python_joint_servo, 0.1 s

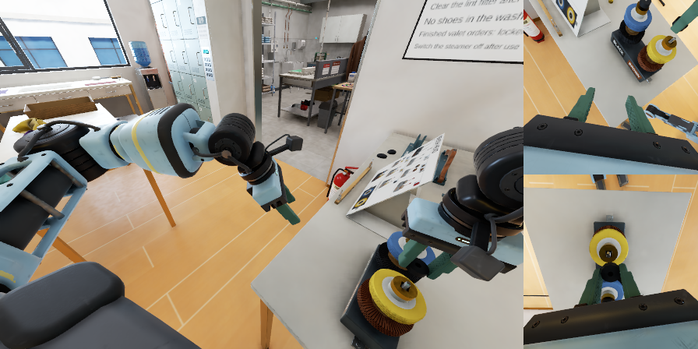R joints 132 40 -93 114 -77 91 -100, 443 -156 1017, 1 0 -100, 11 99 0, 30. L joints 122 47 -86 120 -87 61 9, 474 84 1025, 23 -52 -83, -91 -42 1, 54. Torso joints 407. Base. Camera 193 35 1328, 73 32 -60, 40 -92 0
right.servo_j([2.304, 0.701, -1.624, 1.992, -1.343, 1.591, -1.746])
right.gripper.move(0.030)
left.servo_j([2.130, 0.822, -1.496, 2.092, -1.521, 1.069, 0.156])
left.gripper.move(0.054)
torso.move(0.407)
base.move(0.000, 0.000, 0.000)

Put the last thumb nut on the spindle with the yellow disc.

right.servo_j([2.301, 0.705, -1.625, 2.008, -1.346, 1.587, -1.734])
right.gripper.move(0.018)
